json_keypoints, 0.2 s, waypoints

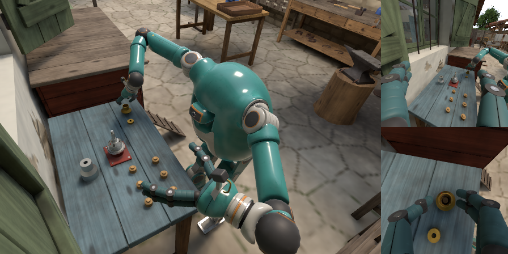R 369 -411 86, 16 -54 -83, -96 -27 -1, 44, tips 0 -31 145, 12 30 147, -12 30 147. L 471 359 452, 35 -93 -7, -93 -36 2, 126, tips 0 75 145, 12 -74 147, -12 -74 147. Base. Camera 612 625 852, -41 -61 -68, -86 51 6
{"right": {"points": [349.6, -347.2, 185.1, 399.6, -402.8, 86.0, 337.8, -420.0, 85.2], "thumb": [0.0, -31.1, 145.2], "index": [11.5, 30.2, 146.7], "middle": [-11.5, 30.2, 146.7]}, "left": {"points": [428.2, 470.7, 459.9, 402.5, 332.7, 453.2, 539.0, 384.8, 450.7], "thumb": [0.0, 75.1, 145.4], "index": [11.5, -74.1, 146.5], "middle": [-11.5, -74.1, 146.5]}, "base": [0.0, 0.0, 0.000]}

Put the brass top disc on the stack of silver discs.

{"right": {"points": [349.6, -347.1, 176.8, 399.5, -402.8, 77.6, 337.7, -420.0, 76.9], "thumb": [0.0, -31.1, 145.1], "index": [11.5, 30.1, 146.8], "middle": [-11.5, 29.5, 146.6]}, "left": {"points": [428.5, 470.9, 459.9, 402.8, 332.9, 453.3, 539.3, 385.0, 450.7]}}
